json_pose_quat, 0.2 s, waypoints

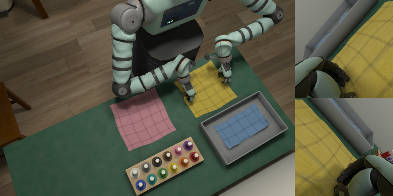R 368 -57 11, 1 0 -100, 100 2 1, 6, tips 13 33 103, 17 49 104, 3 53 104. L 362 148 12, 1 0 -100, -100 -3 -1, 22, tips 13 -23 103, 18 -58 105, 4 -57 105. Base. Camera 684 -459 1152, -32 17 -93, 44 90 1
{"right": {"position": [0.368, -0.057, 0.011], "rotation": [0.003, 0.700, 0.714, 0.002], "gripper": 0.006, "thumb": [0.013, 0.033, 0.103], "index": [0.017, 0.049, 0.104], "middle": [0.003, 0.053, 0.104]}, "left": {"position": [0.362, 0.148, 0.012], "rotation": [0.003, -0.717, 0.697, -0.003], "gripper": 0.022, "thumb": [0.013, -0.023, 0.103], "index": [0.018, -0.058, 0.105], "middle": [0.004, -0.057, 0.105]}, "base": [0.000, 0.000, 0.000]}

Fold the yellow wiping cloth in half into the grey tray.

{"right": {"position": [0.368, -0.057, 0.010], "rotation": [0.001, 0.700, 0.714, 0.000], "gripper": 0.010, "thumb": [0.013, 0.029, 0.103], "index": [0.017, 0.051, 0.104], "middle": [0.003, 0.052, 0.105]}, "left": {"position": [0.363, 0.149, 0.010], "rotation": [0.001, -0.717, 0.697, -0.001], "gripper": 0.037, "thumb": [0.013, -0.014, 0.104], "index": [0.018, -0.064, 0.106], "middle": [0.004, -0.063, 0.107]}}
